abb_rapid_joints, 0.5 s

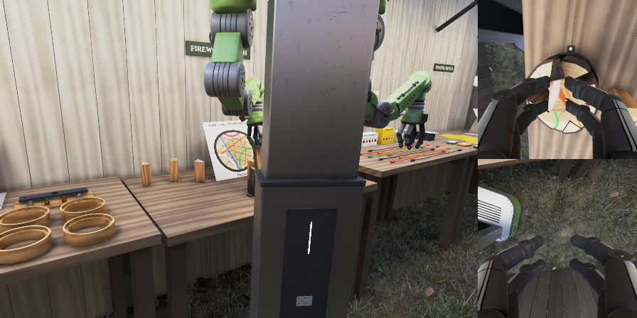R joints 62 -6 55 70 105 164 112, 275 -567 249, 0 0 -100, 36 -93 0, 33, tips 19 -25 147, 18 25 146, -18 25 147, -18 -25 146. L joints -19 -28 81 51 126 154 -13, 387 50 221, -23 -10 -97, 84 48 -25, 13, tips 19 14 146, 18 -15 146, -18 -18 146, -18 17 146. Torso joints 816. Base. Camera -880 268 484, 96 -10 -25, -10 -100 2
T_ROB_R: MoveAbsJ [62.2,-6.5,54.5,70.1,105.2,164.5,111.7], vmax, fine, tool0;
T_ROB_R: g_MoveTo 33.5;
T_ROB_R: Set_thumb [18.8,-24.6,146.5];
T_ROB_R: Set_index [18.4,24.8,146.5];
T_ROB_R: Set_middle [-18.4,24.7,146.7];
T_ROB_R: Set_ring [-18.4,-24.5,146.5];
T_ROB_L: MoveAbsJ [-18.6,-27.9,81.2,51.4,125.6,153.8,-13.2], vmax, fine, tool0;
T_ROB_L: g_MoveTo 12.8;
T_ROB_L: Set_thumb [18.5,13.9,146.3];
T_ROB_L: Set_index [18.4,-14.8,146.0];
T_ROB_L: Set_middle [-18.4,-17.6,145.9];
T_ROB_L: Set_ring [-18.4,17.4,146.2];
Set_torso [815.8];
Set_base [0.0,0.0,0.0];

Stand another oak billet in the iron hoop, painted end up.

T_ROB_R: g_MoveTo 33.6;
T_ROB_R: Set_thumb [18.8,-23.9,146.4];
T_ROB_R: Set_index [18.4,24.9,146.4];
T_ROB_R: Set_middle [-18.4,24.8,146.6];
T_ROB_R: Set_ring [-18.4,-24.6,146.4];
T_ROB_L: MoveAbsJ [-22.4,-33.3,78.6,62.5,125.4,149.0,-6.1], vmax, fine, tool0;
T_ROB_L: g_MoveTo 0.0;
T_ROB_L: Set_thumb [18.5,0.2,140.1];
T_ROB_L: Set_index [18.4,5.7,136.9];
T_ROB_L: Set_middle [-18.4,2.7,137.2];
T_ROB_L: Set_ring [-18.4,-3.3,137.5];
Set_base [0.1,-0.1,0.0];
